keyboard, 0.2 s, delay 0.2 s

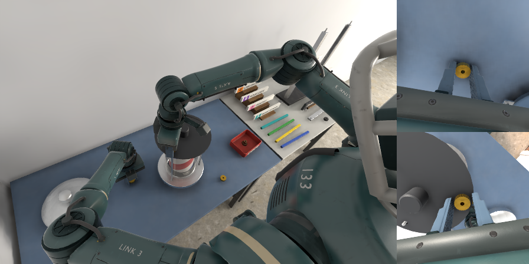R -26 487 329, 0 100 0, -13 0 -99, 33. L -185 750 344, 0 100 0, 82 0 57, 24. Base. Camera 766, 9 77 63, 99 -11 0

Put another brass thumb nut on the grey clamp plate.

R> q26 L> x5
